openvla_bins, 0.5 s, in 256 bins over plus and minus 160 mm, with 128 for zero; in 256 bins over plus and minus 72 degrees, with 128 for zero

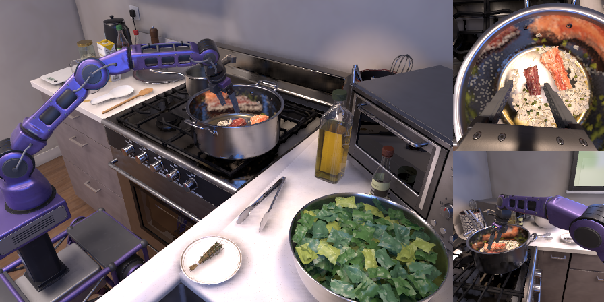R 12 -164 1377, 29 60 74, 66 43 -61, 66. Camera 762, -5 -83 -55

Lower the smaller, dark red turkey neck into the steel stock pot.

82 80 63 128 129 127 211
